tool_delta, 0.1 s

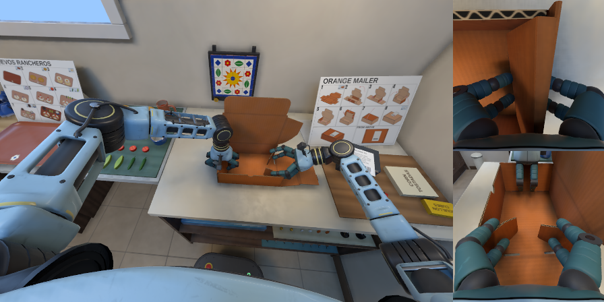R 194 524 344, -85 51 13, 12 -4 99, 87, tips 20 -52 130, 19 51 131, -19 43 132, -19 -42 131. L -18 572 365, 0 100 0, -100 0 9, 30, tips 19 19 109, 19 -28 112, -19 -29 113, -19 19 110. Base. Head 8 52. Camera 580, 0 79 62, 100 0 0

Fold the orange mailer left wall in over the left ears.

R496501501500501501497t499502500i500499500m500507500r500492500 L499502501500500500476t500491492i500522487m500522488r500485488 B500500500 E499500
